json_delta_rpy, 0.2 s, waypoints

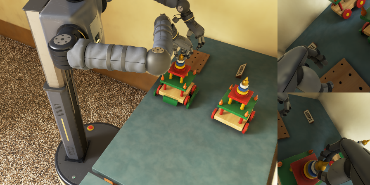R 490 102 255, 0 0 -100, 97 25 0, 18, tips 14 30 124, 24 63 125, 6 63 124, -10 43 56, -22 42 51. L 560 350 153, 0 0 -100, -88 48 0, 40, tips 15 -19 124, 24 -74 125, 7 -74 125, -10 -40 66, -22 -39 59. Base. Camera 447 -990 1101, -10 69 -71, 99 15 0

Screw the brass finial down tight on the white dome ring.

{"right": {"position": {"x": 1.0, "y": 1.2, "z": -1.2}, "rotation": {"roll": -0.5, "pitch": -0.2, "yaw": -26.0}, "grip": 0.03, "thumb": {"thumb_x": 4.0, "thumb_y": 14.0, "thumb_z": -4.0}, "index": {"index_x": -2.0, "index_y": -8.0, "index_z": -2.0}, "middle": {"middle_x": 0.0, "middle_y": -4.0, "middle_z": -1.0}, "ring": {"ring_x": -0.2, "ring_y": 0.3, "ring_z": -0.1}, "little": {"little_x": 0.5, "little_y": -0.5, "little_z": 0.6}}, "left": {"position": {"x": 0.3, "y": 0.4, "z": -0.5}, "rotation": {"roll": -0.1, "pitch": 0.0, "yaw": 0.0}, "thumb": {"thumb_x": 0.1, "thumb_y": 0.1, "thumb_z": 0.0}, "index": {"index_x": 0.0, "index_y": -0.1, "index_z": 0.0}, "middle": {"middle_x": 0.0, "middle_y": -0.2, "middle_z": 0.1}, "ring": {"ring_x": 0.0, "ring_y": -0.5, "ring_z": -0.1}, "little": {"little_x": 1.0, "little_y": 0.0, "little_z": -0.4}}}
